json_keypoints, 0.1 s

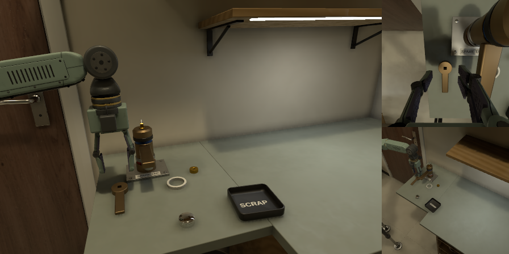R 616 -51 80, 1 1 -100, 25 -97 0, 57. Camera 86 -233 339, 95 -1 -31, -3 -100 -4
{"arm": {"points": [615.2, -52.1, 199.9, 606.9, -14.2, 80.0, 625.9, -88.7, 79.7]}}

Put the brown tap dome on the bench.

{"arm": {"points": [626.7, -58.8, 262.9, 617.0, -15.8, 143.1, 638.3, -100.1, 142.7]}}
